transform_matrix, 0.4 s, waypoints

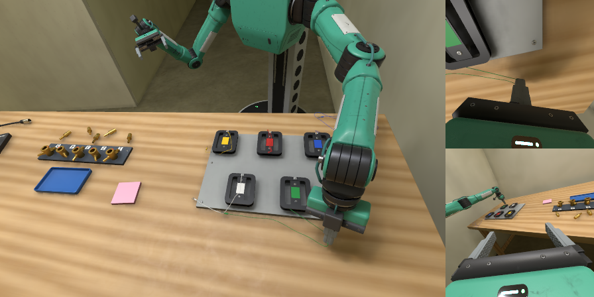R 574 -231 185, 40 90 -16, 90 -42 -15, 110. L 744 708 36, 22 17 -96, -25 96 11, 0. Camera 1005 723 586, -40 -55 -74, -71 70 -13
right matrix: 0.198 0.896 0.397 0.574 0.081 -0.418 0.905 -0.231 0.977 -0.147 -0.155 0.185; gripper: 0.110
left matrix: -0.944 -0.246 0.221 0.744 -0.212 0.963 0.167 0.708 -0.254 0.111 -0.961 0.036; gripper: 0.000

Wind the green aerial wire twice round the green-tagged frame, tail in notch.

right matrix: 0.198 0.896 0.397 0.574 0.080 -0.418 0.905 -0.232 0.977 -0.148 -0.155 0.184
left matrix: -0.934 -0.302 0.189 0.734 -0.275 0.948 0.157 0.710 -0.227 0.095 -0.969 0.035
